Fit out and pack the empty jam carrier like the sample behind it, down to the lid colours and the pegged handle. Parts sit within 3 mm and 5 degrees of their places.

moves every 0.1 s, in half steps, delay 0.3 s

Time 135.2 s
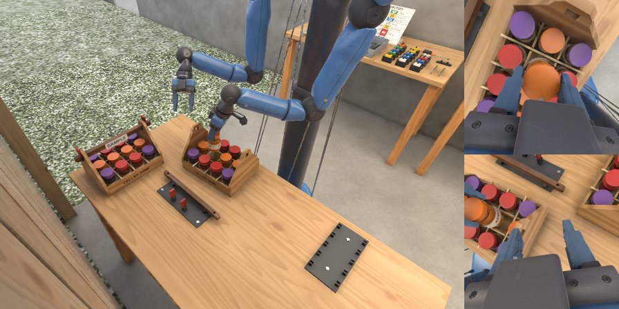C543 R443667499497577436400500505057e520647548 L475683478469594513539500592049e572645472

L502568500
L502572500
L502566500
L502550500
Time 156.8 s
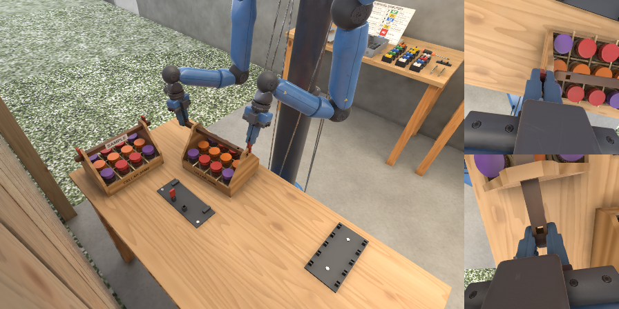C543 R442688505514598490439500421018e503647547 L513667449479594473422500562007e597646474

R509502494500502498500
R509502494
R509502494
R509502494
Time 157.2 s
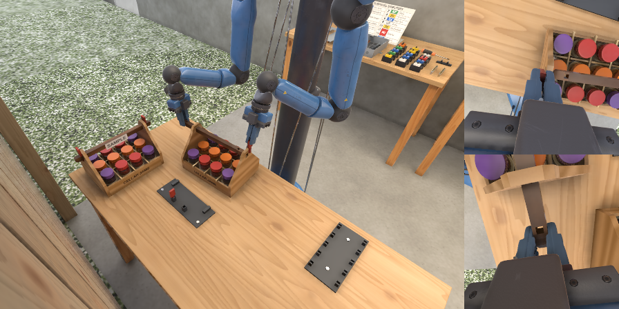C543 R443688505514598490438500421018e504647547 L513667449479594473422500562007e597646474

R507502494
R507502494
R508500492
R508500492
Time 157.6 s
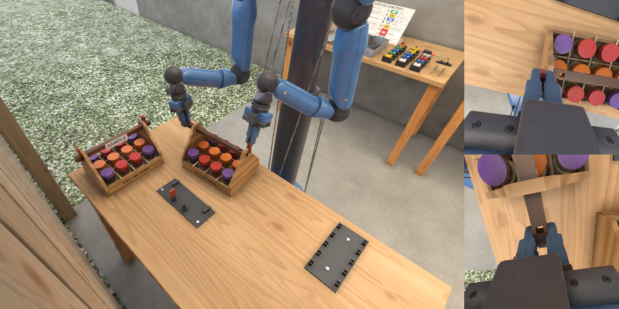C543 R445688503514598489438501422018e505647548 L513667449479594473422500562007e597646474

R507502494
R507502494
R508502492
R508500492
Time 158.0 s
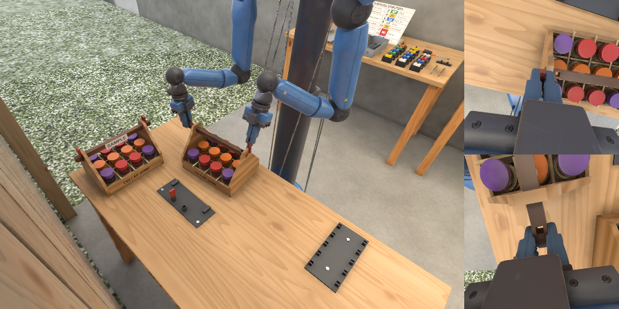C543 R446688502514598490438501422018e505647548 L513667449479594473422500562007e597646474

R509500494
R509502494
R508502492
R509502494
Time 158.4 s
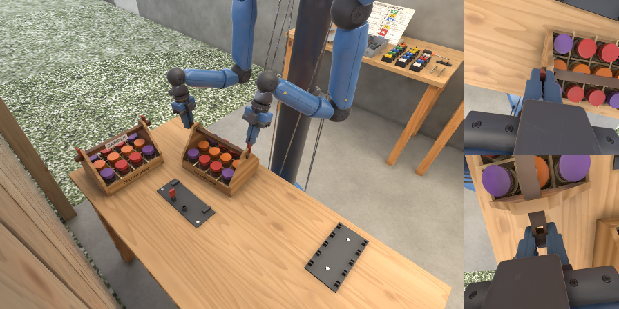C543 R448688501514598490438501422018e506647548 L513667449479594473422500562007e597646474

R509502494
R507502494
R507500494
R507500494
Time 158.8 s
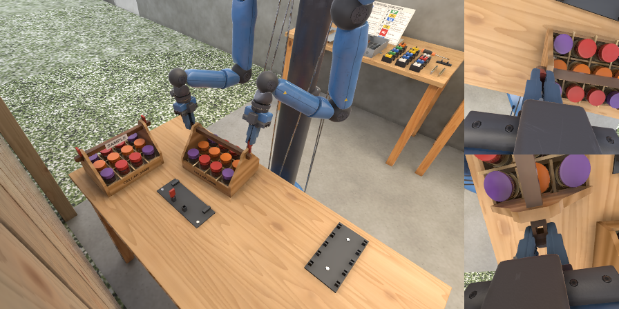C543 R450688499514598490438501422018e507647549 L513667449479594473422500562007e597646474

R507502494
R505502495
hold
hold
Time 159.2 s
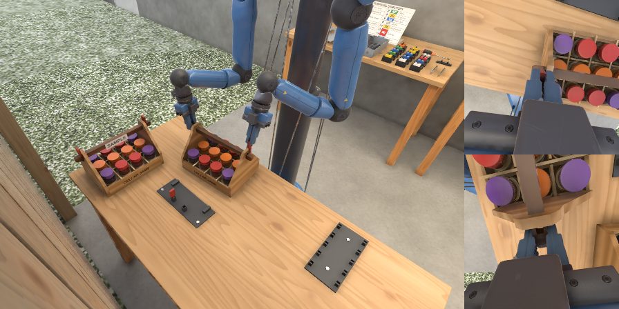C543 R451688498514598490438501422018e507647549 L513667449479594473422500562007e597646474

hold
L497508503
L495512503
L495514503
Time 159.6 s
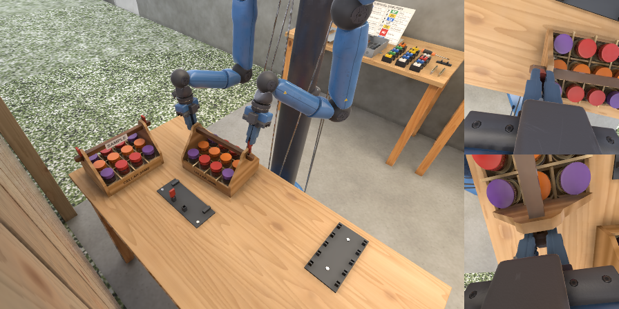C543 R452688497514598490438501422018e507647549 L513667449479594473422500562007e597646474

L495514503502500502500
L498516502
L500516500
L500520500
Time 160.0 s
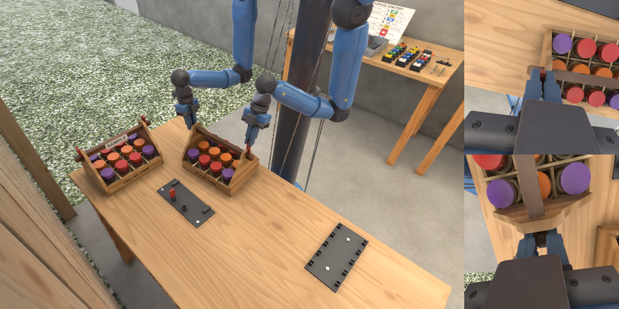C543 R452688497514598490438501422018e507647549 L512669450479594473422500562007e597646474

L500526500
L500530500
L500530500
L500526500
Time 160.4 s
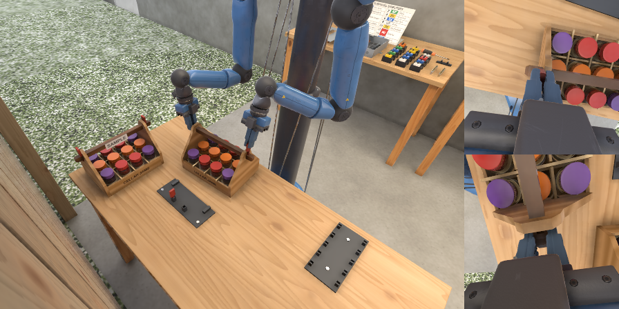C543 R452688497514598490438501422018e507647549 L511673450478594474422499562007e598646474

L500522500
L500514500
hold
L500506500
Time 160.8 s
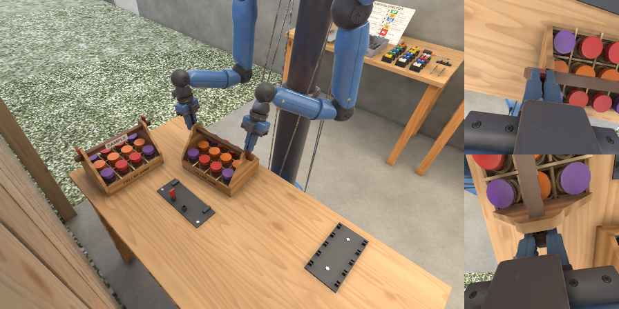C543 R452688497514598490438501422018e507647549 L511678450478594474422499562007e600645474

R500502500500500500515 L500504500
L500502500
hold
hold
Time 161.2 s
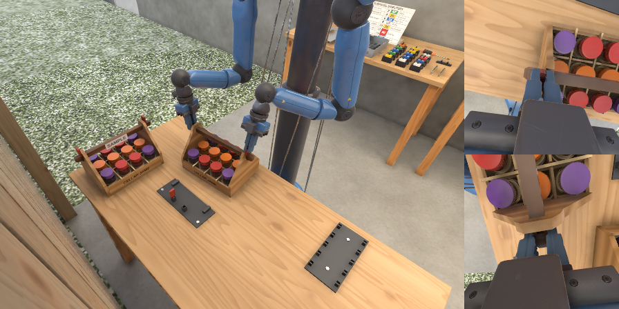C543 R452688497514598489438500422018e507647549 L511678450478594474422499562007e601645474

R497502503
R484500512
R472498521500502500500
R462498521500504500500
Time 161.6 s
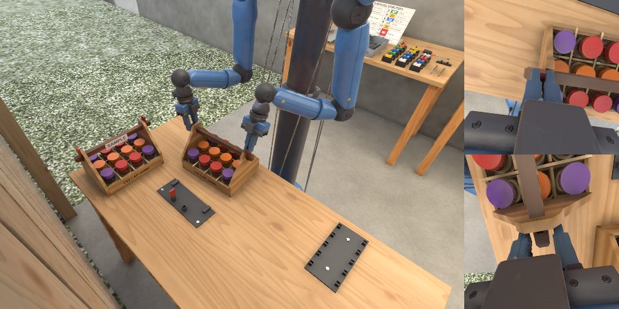C543 R452688498514598489438500422033e507647550 L511678450478594474422499562007e601645474

R458500512500510500500
R451504491500520498500
R446510469500530498497
R447512456498536498500
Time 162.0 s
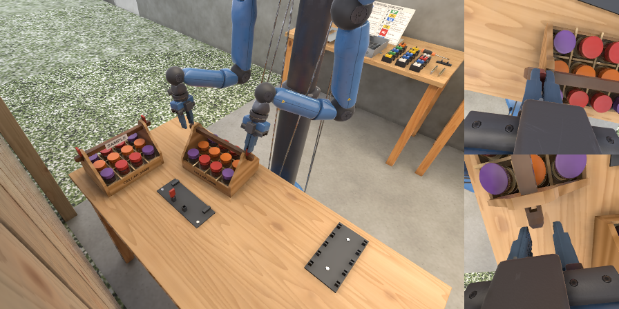C543 R445687501514598489436500423033e505647548 L511678450478594474422499562007e601645474

R455512453498538498500
R462512449498538498500
R467512446496536501500
R475512442496536501500 L500502500
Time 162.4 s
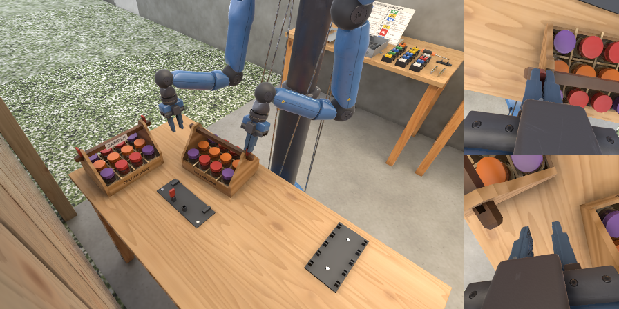C543 R434689494512598484420501441030e496647543 L511678450478594474422499562007e601645474

R483514440496538499500
R490514439496538499500
R496514435496536499500
R501514432494536499500
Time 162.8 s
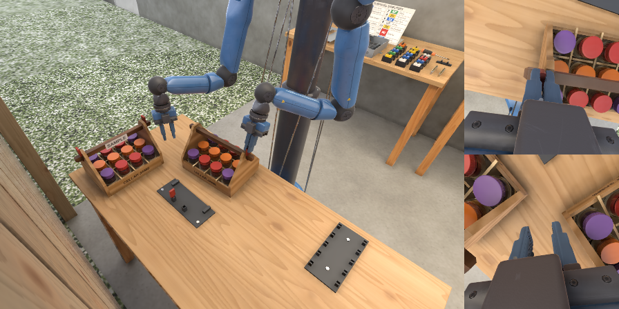C543 R427692482508598480406500466030e489646538 L511678450478594474422499562007e601645474

R505512431494538501500
R511512430496538501500
R513514431496536501500
R515514431494536501500
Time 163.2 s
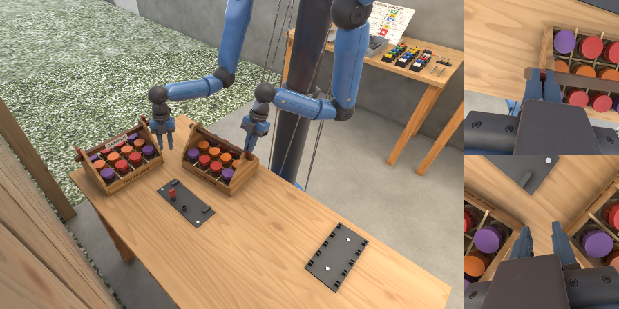C543 R426694467502597475400500494030e487645533 L511678450478594474422499562007e601645474

R515514431494538501500
R516514433494538501500
R516512435494536501500
R517512437496536501500
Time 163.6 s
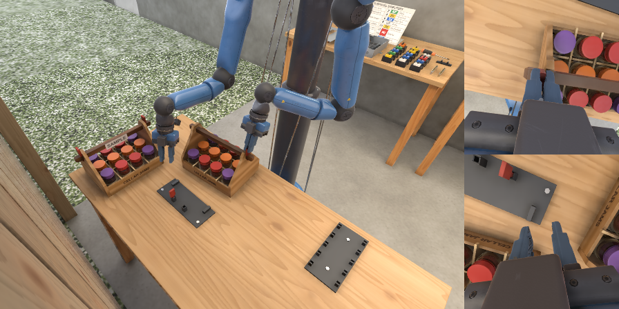C543 R429697452494596472403500522030e486644528 L511678450478594474422499562007e600645474

R515510437496538501500
R513512440497536503500
R512512446497532503500
R510508461496524501500
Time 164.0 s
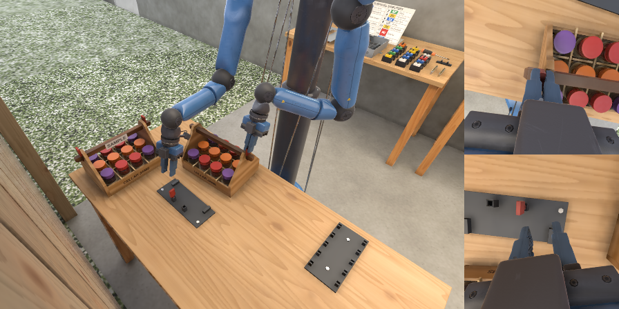C543 R433700437485595473413500549030e486642521 L511678450478594474422499562007e601645474

R507504476498516500500
R504502489500508500500
hold
hold
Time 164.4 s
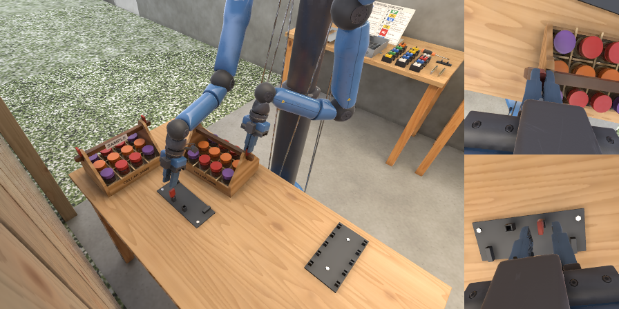C543 R435701426478594475426500567030e486638512 L511678450478594474422499562007e601645474

hold
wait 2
R498504500
hold
hold
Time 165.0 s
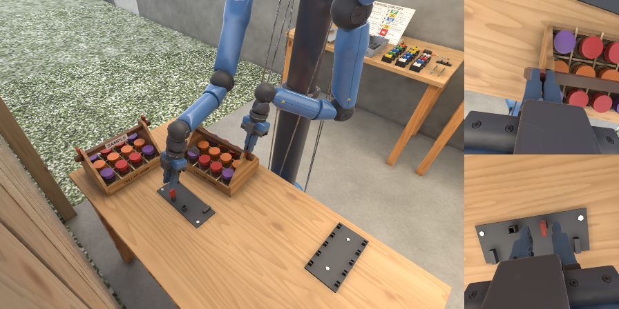C543 R436701426477594475427500568030e486638511 L511678450478594474422499562007e601645474

hold
R500520502
R502538502500502500500
R502546502
R502546500
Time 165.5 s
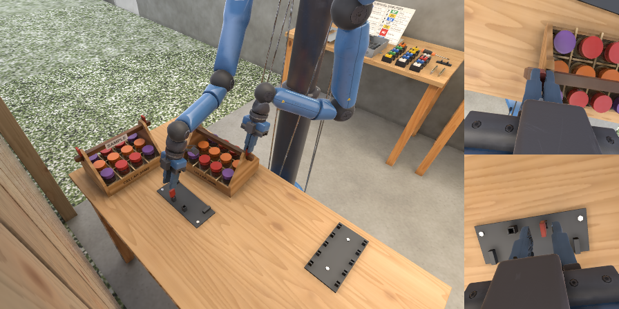C543 R435702426477594475427500568030e485637511 L511678450478594474422499562007e601645474

R500536502
R500522500498502502500
R500512500
R500504500500500500500
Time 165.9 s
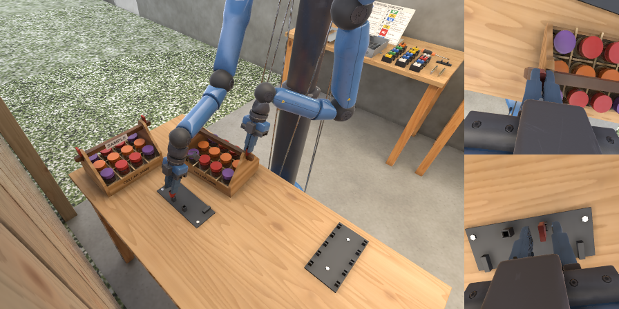C543 R436711426477594475428500569030e485637509 L511678450478594474422499562007e601645474

hold
R500502500500500500471 L500502500500500500512
hold
hold
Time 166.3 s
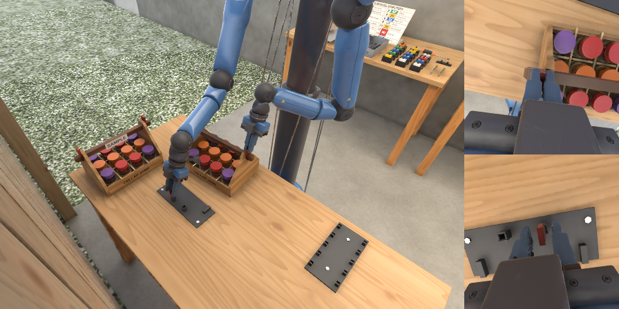C543 R436714426476594475428500569030e485636509 L511678450478594474422499562007e601645474

hold
hold
hold
R500498500 L500500500
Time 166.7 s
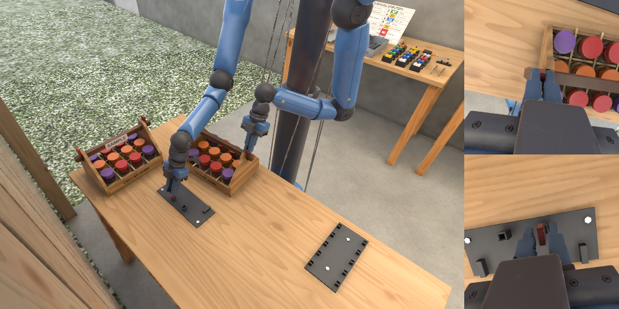C543 R436714426476594475428500569014e485636509 L511678450478594474422499562007e601645474

R500484500 L500484500
R500468500 L502464500
R501460504 L505456497
R503456514 L512456491
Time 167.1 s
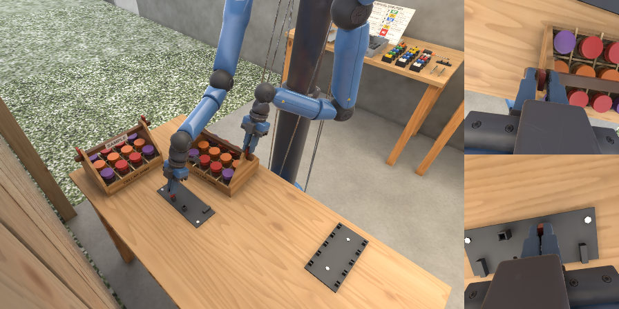C543 R436713426476594475428500569007e485637509 L511678450478594474422499562019e600645474

R504454538500498500500 L529466475
R506452562 L548482458498500498540
R508450582502498500500 L562504447498500498540
R510448592502498500500 L569524442500500500540
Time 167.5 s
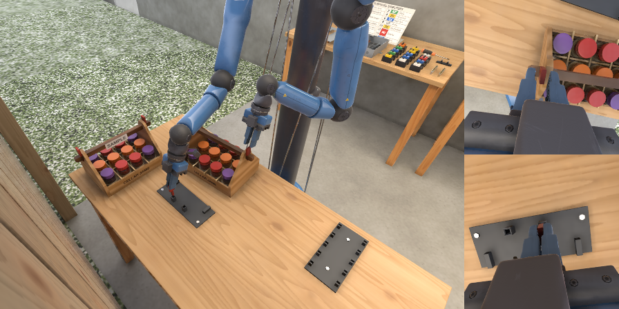C543 R436704427476594475428500569007e486638512 L513669449478594474422499562019e598646475

R511452596500498500500 L565534444500498500540
R512454598500496500500 L557536450498498500540
R510454598 L539528465498500500540
R510456598502498500500 L522518479500500498540
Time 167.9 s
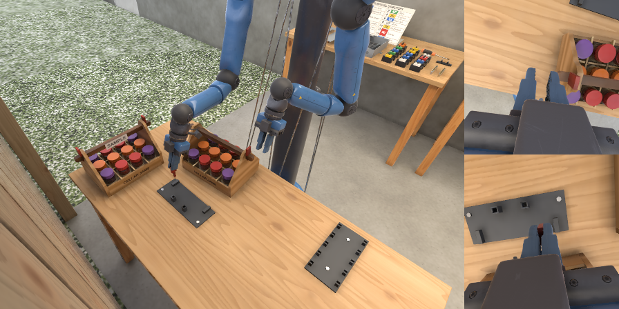C543 R437693444477594475427500568007e492644527 L525669438478594474422499562020e606644483

R511456596 L510510490500500498533
R513456595500498500500 L503506497
R521458596
R529460594500498500500
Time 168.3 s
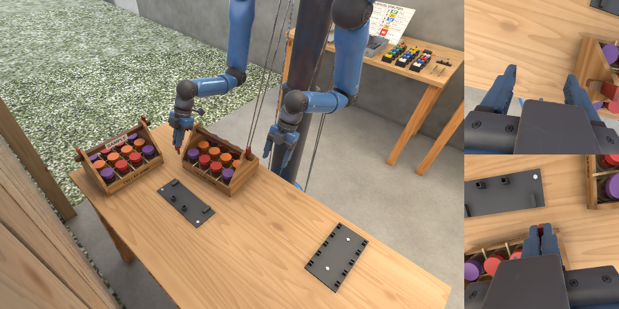C543 R440682465477594474425500566007e500647542 L534674430479594474422499562076e607641492

R538466580502496500500
R544476560502494500500
R535486539502494500500
R524494523
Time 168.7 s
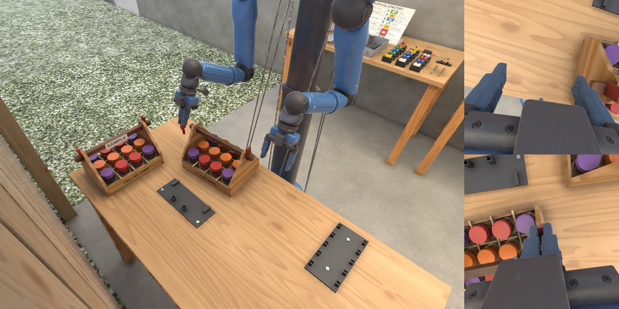C543 R445671486477594473424501565007e511647554 L535675429479594474422500562094e608641493

R510500510
R502502502500498500500
hold
R500502500500500500500
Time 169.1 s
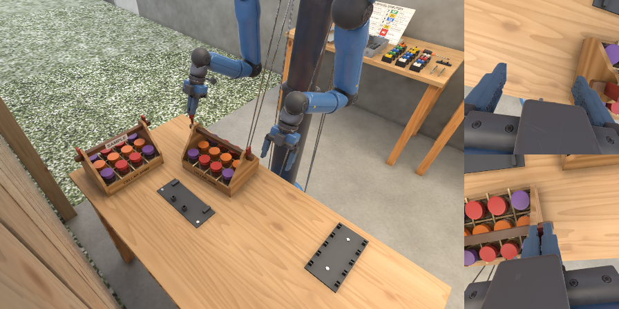C543 R452667496478594473422500563007e519645561 L535675429479594474422500562094e608641493

R500504500
R503508497
R505512495
R505514495
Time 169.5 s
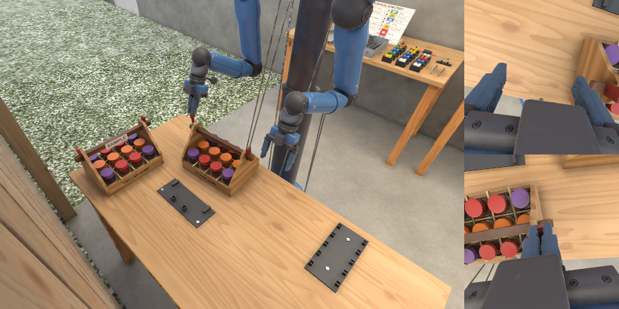C543 R453667496479594473422500562007e520645561 L535675429479594474422500562094e608641493

R503514497
R502516500
R500518500
R500520500
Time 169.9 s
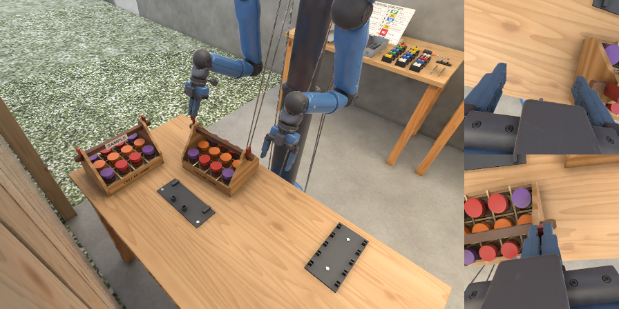C543 R454669495479594473422500562007e520645562 L535675429479594474422500562094e608641493

R500524500
R500528502
R500530502
R500528500
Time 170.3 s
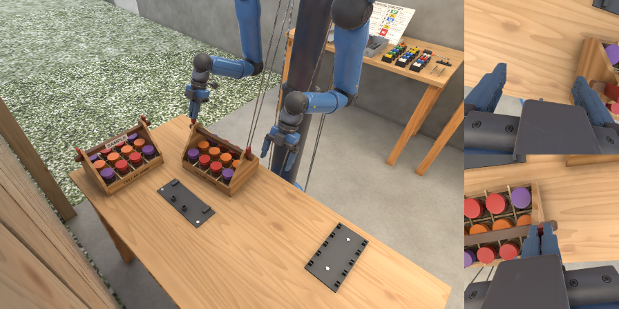C543 R454673495479594473422500562007e521645563 L535675429479594474422500562094e608641493

R500524500
R500516502
R500510502
R498506500
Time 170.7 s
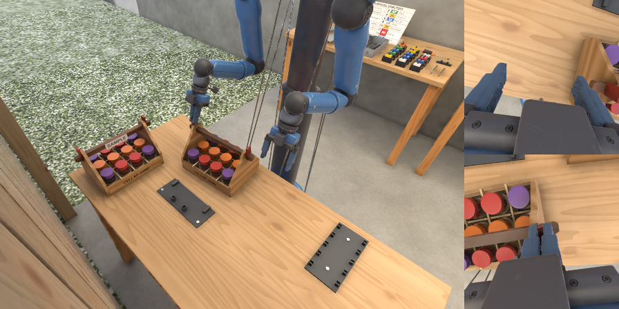C543 R454678495479594473422500562007e522644564 L535675429479594474422500562094e608641493

R498502500
hold
hold
hold
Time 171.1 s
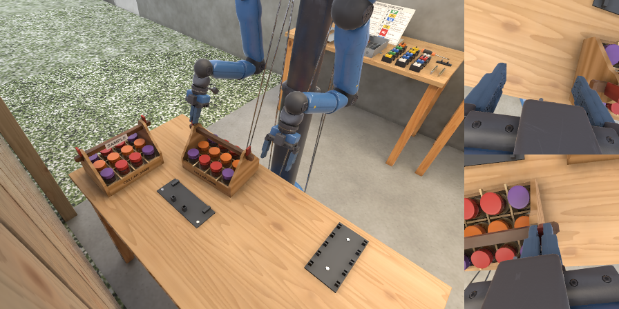C543 R454678495479594473422500562007e523644564 L535675429479594474422500562094e608641493

R500502500500500500512
hold
R500502500
hold
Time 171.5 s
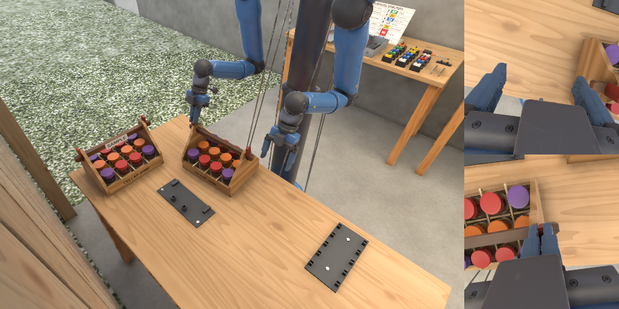C543 R454678495479594473422500562007e522644564 L535675429479594474422500562094e608641493

hold
L500502500
R500492500
R500474500
R497460503
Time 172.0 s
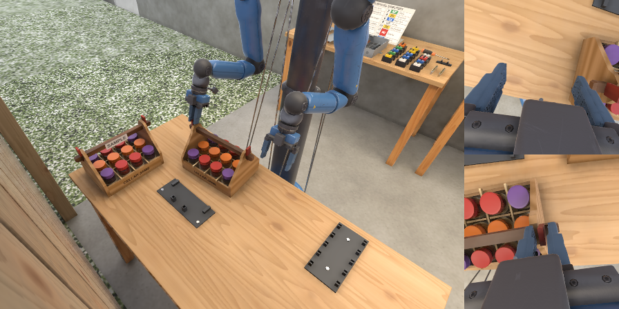C543 R454678495479594473422500562019e522644564 L535675429479594474422500562094e608641493

R493454506
R477460515
R455474528
R437492541500500500540
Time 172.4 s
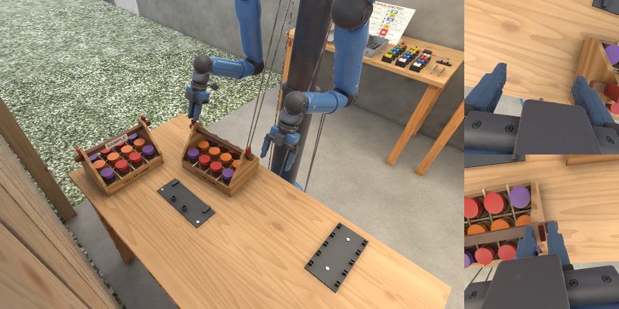C543 R454673496479594473422500562019e521645563 L535675429479594474422500562094e608641493

R427516551502500500540
R425530552502500500540
R433536548500500502540
R449534536500502502540
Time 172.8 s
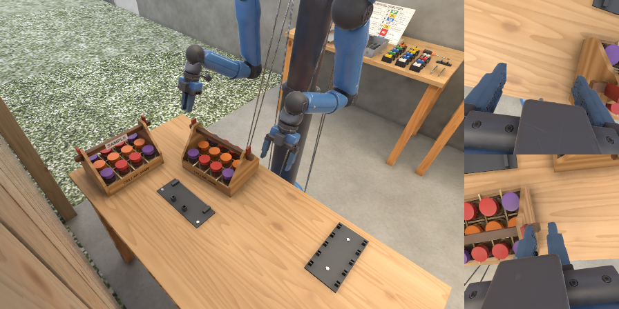C543 R445666502479594473421500562019e518646556 L535675429479594474422500562094e608641493

R468524523500502500540
R484514512500500500540
R495506505500500502535
hold
